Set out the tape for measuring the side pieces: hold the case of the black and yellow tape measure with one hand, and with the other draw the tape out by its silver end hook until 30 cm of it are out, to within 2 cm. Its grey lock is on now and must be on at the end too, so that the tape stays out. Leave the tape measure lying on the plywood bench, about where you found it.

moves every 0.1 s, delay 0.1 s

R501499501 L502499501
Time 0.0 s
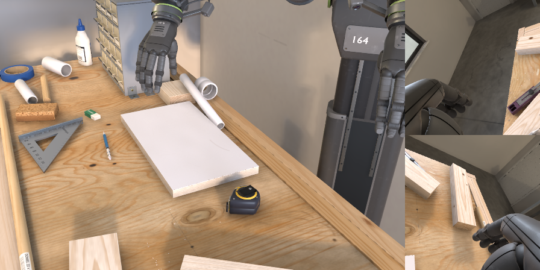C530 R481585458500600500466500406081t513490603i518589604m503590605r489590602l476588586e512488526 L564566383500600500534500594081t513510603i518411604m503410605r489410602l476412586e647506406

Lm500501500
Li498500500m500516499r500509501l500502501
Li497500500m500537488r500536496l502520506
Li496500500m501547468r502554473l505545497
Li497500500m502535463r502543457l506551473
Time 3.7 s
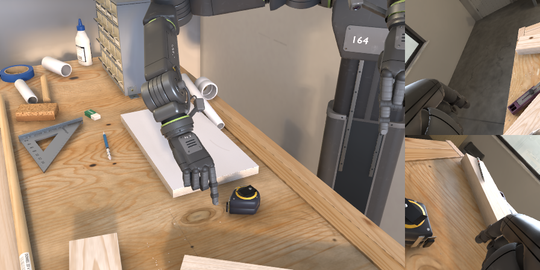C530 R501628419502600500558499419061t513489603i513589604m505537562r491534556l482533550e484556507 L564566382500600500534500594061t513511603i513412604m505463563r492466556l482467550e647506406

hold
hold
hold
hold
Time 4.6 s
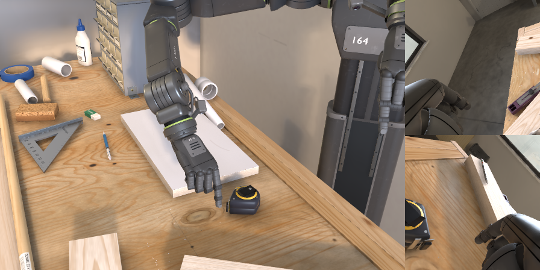C530 R501628418500600500560500420058t513492604i513586604m505537562r491534556l482533550e484556504 L564566382500600500534500594057t513509604i513416605m505463563r492466556l482467550e647506406

Rt500513500i500486500 L493506512496515498500t500485502i500510501m500500498r500500498l500500499
Rt500512500i500487500 L489510518495519497500t500497500i500497499m501500500r500500499l501500500
Rt500513500i500488500 L486513522494521497500t500492501i500503500m500500499l500500499
Rt500512500i500489500 L482516526494523497500t501480500i501516500m500500498r500500498l500500498
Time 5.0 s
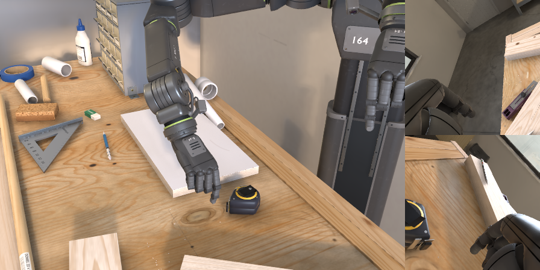C530 R501628418500600500560500420032t513508604i513569605m505537562r491534556l482533550e484556504 L561568386502600496548503588040t513497606i513427608m505463562r492466555l482467550e646507406

Rt500509500i500495500 L480519529494523497500t499505499i499492498m500500501r500500501l500500501e483505501
Rt500502500i500496500 L479520530494523497500t500499499i499494499m500500501r500500501l500500501
Rt500503500 L479521531494523497500t500499498i499498497
Rt500505499i500493499 L479521530494523497500t500498499i500500498
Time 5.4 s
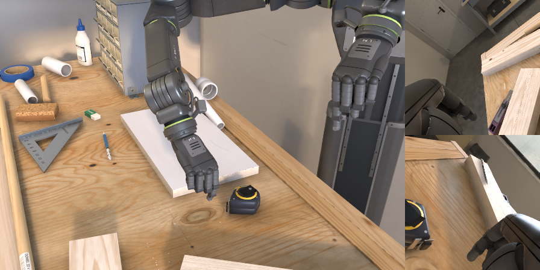C530 R501628418500600500560500420016t513519605i513559605m505537562r491534556l482533550e484556504 L554575395504599487570506571036t513495606i513429608m505463562r492466555l482467550e641508406

Rt500501500i499500500 L480522530494523497500t500506499i500494497
Rt500505499i500495499 L480523530494523497500t500513500i500486499
Rt500499500i500501500 L480523530494523497500e476511504
Ri500501500 L480524530494523498500e476513504
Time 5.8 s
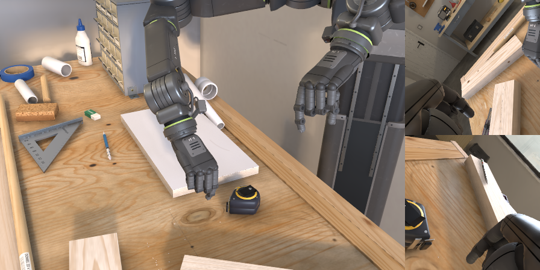C530 R501628418500600500560500420012t513522604i513556605m505537562r491534556l482533550e484556504 L547582404503598479587508549041t513497605i513424606m505463562r492466555l482467550e634512406

L481524529494523498500e480522499
L481525528494523497500e483534494
L482526528494523497500e485542492
L482527527494523497500e485546493
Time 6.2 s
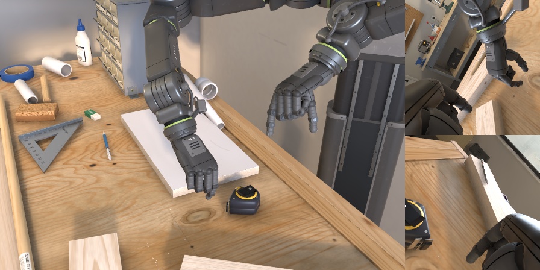C530 R501628418500600500560500420013t513522604i513557605m505537562r491534556l482533550e484556504 L539591414500596471597507523050t513503605i513419606m505463562r492466555l482467550e626518407

L483528526494523498500e485546496
L483529525494523498500e486548498
L485531524493523497500e488548500
L486532522494523497500e489546502
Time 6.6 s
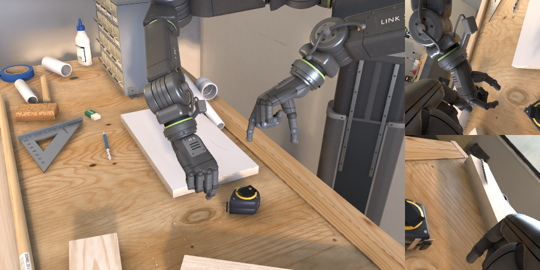C530 R501628418500600500560500420013t513522604i513557605m505537562r491534556l482533550e484556504 L532601423495593465600504495050t513503605i513419606m505463562r492466555l482467550e621534405

L488533520494523497500e492545504
L491531516494523498500e496543504
L494528512494523498500e499540504
L497525508494522498500e500532504
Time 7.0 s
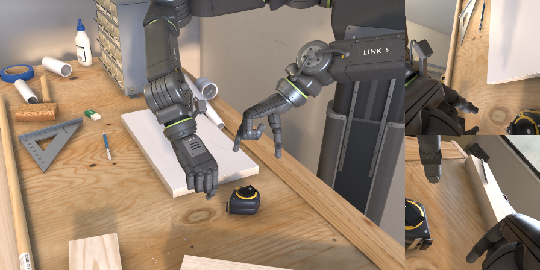C530 R501628418500600500560500420013t513522604i513557605m505537562r491534556l482533550e484556504 L527613430487591460594498465050t513503605i513419606m505463562r492466555l482467550e618552406

L499521505494520497500e500525504
L500515503495516498500e501518503
L501510502497511499500e501514502
L501505502498507500500e502509501
